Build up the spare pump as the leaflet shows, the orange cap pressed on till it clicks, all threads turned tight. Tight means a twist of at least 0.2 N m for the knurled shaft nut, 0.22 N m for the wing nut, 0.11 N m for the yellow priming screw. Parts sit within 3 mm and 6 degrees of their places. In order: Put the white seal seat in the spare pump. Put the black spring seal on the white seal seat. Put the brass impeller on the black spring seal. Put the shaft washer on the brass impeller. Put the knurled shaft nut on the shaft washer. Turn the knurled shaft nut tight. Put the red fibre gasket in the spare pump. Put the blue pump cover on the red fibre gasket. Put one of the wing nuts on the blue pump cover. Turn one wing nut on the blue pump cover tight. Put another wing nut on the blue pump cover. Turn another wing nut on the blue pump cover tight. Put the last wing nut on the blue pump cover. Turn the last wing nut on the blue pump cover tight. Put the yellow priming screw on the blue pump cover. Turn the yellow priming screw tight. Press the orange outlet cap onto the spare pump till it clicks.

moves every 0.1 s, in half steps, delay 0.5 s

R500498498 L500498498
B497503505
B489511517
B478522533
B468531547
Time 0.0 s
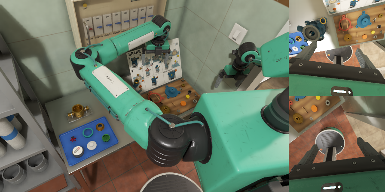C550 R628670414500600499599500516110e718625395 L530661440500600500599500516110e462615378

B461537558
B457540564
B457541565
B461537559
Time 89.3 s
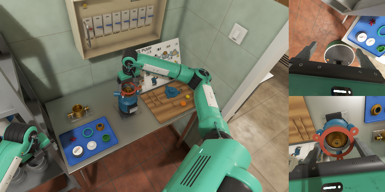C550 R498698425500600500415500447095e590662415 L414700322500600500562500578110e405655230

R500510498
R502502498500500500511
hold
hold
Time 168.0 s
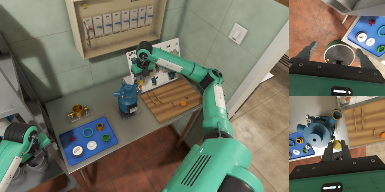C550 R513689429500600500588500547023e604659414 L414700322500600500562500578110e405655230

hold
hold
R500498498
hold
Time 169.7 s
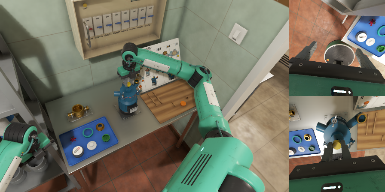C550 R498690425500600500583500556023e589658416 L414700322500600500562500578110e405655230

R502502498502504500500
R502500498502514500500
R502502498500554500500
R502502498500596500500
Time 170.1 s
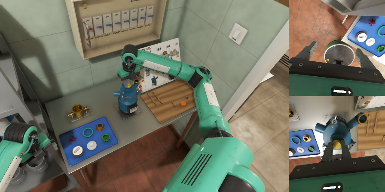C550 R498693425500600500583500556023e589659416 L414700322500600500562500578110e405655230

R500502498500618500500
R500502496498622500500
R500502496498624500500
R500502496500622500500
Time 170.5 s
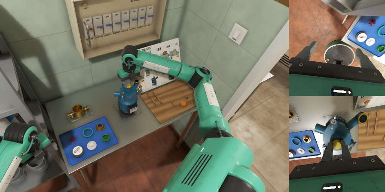C550 R498694425500600500585500552023e589659416 L414700322500600500562500578110e405655230

R500502496500622500500
R500502496500622500500
R500502496498624500500
R500502496498624502500e496500500
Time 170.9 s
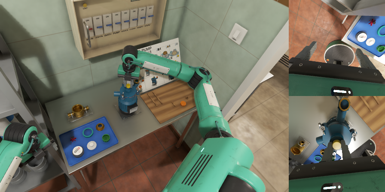C550 R498694425500600500597500477023e589660415 L414700322500600500562500578110e405655230

R500502496500622500500
R500502498500622500500
R500502498500624500500
R500502498500624500500
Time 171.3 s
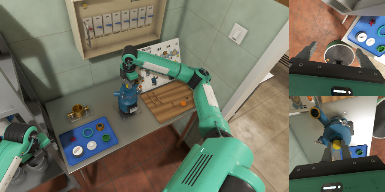C550 R499694425500600500544500410023e588661415 L414700322500600500562500578110e405655230

R500502498500622502500
R500502498500622502500
R500502498498622500500e498486502
R500502498498624500500
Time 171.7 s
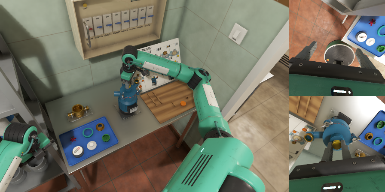C550 R499694425500600500458500409023e588662415 L414700322500600500562500578110e405655230

R500502498500624502500
R500502498500622500500
R500502498500622500500
R500502498500616500500
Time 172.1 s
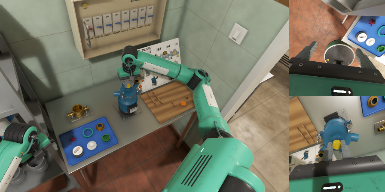C550 R498694425500600501403500476023e588663415 L414700321500600500562500578110e405655230

R500502498500578500500
R500502498500534500500
R500502498500510500500
hold
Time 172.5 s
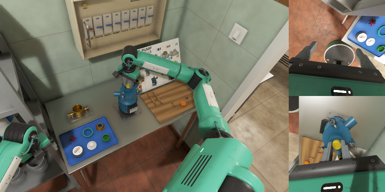C550 R498694425500600500420500560023e588662415 L414700322500600500562500578110e405655230

hold
R500502498500500500510
R500502498500500500508
hold
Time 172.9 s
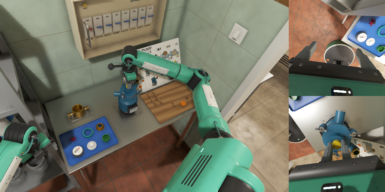C550 R498694425500600500466500594023e588663415 L414700322500600500562500578110e405655230

hold
R502494496500492502500
R502494496500450502500
R502494498500404500500e496492500
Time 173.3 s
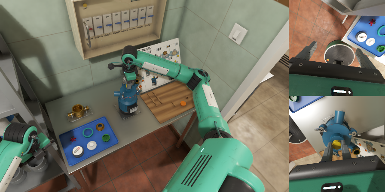C550 R498694425500600500467500594028e588663415 L414700322500600500562500578110e405655230

R502496498500382500500
R502498498502378500500
R502500498502378500500
R500496498502378500500
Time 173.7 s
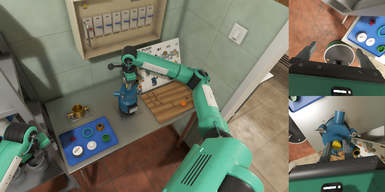C550 R498695425500600500465500594031e588663415 L414700322500600500562500578110e405655230

R500496498500378500500
R500496498500378500500
R502498498500378500500
R502498496502378500500e498490502
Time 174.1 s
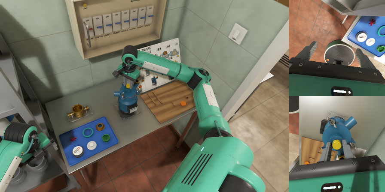C550 R498694425500600500409500542031e589661415 L414700322500600500562500578110e405654230

R502498498502378502500
R502496498500378500500
R500496498500378500500
R500498496500378500500
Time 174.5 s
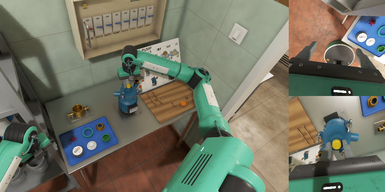C550 R498694425500600500410500456031e588661415 L414700322500600500562500578110e405654230

R502498498500378500500
R502498498500378500500
R500498498500376500500
R500498498500376500500
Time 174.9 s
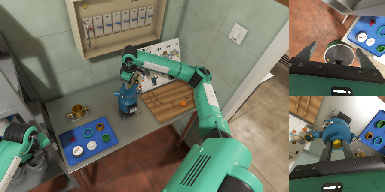C550 R498694425500600500479500402031e589659416 L414700322500600500562500578110e405655230

R500498498502378500500e498492500
R502498498502378500500
R502498496500378500500
R502498496500386500500
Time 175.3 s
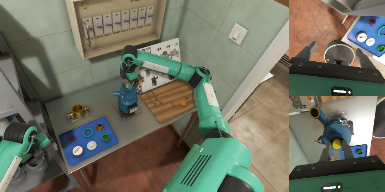C550 R498694425500600500563500422031e589659416 L414700322500600500562500578110e405655230

R500498498500424500500
R500496498500474500469
R502496498500540500500
R502498498500592500500
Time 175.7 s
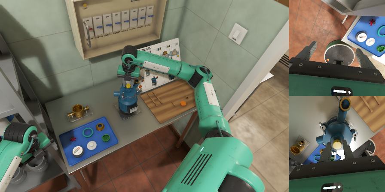C550 R498694425500600500600500501031e589658416 L414700322500600500562500578110e405654230

R500498496500618500500
R500498496500622500500
R500498496500622500500
R500498496500624500500e496498500
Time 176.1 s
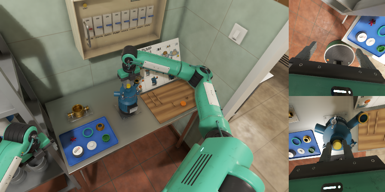C550 R498694425500600500585500553027e589658416 L414700322500600500562500578110e405654230

R500498496500624500500
R500498496500622502500
R500498496500622502500
R500498496500622500500
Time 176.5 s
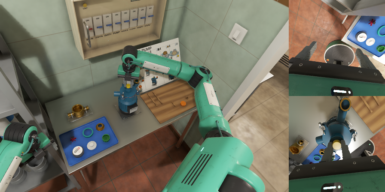C550 R498694425500600500598500480023e589659416 L414700322500600500562500578110e405654230

R500498498500622500500
R500498498500622502500
R500498498500622502500
R500498498500624500500
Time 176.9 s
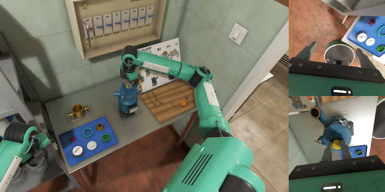C550 R498694425500600500545500411023e589659416 L414700322500600500562500578110e405654230

R500498498500622500500
R500498498500622502500e496500500
R500498498500624502500
R500498498500624500500
